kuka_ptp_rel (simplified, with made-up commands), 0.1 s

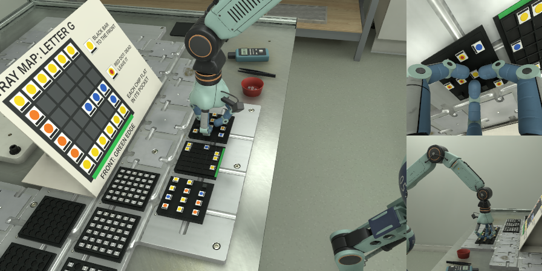R joints 20 40 89 3 44 -36, 511 -190 11, 0 0 -100, 97 25 0, 16, tips 0 -16 133, 13 8 133, -13 8 133. Torso joints 278. Base. Camera 508 445 606, 3 -71 -70, -100 1 -5

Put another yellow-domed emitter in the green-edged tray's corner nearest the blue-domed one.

GRIP(8.4)
SET_thumb({thumb_x 0.0, thumb_y 4.6, thumb_z 0.0})
SET_index({index_x -4.5, index_y -2.7, index_z 0.1})
SET_middle({middle_x 5.4, middle_y -2.7, middle_z 0.0})
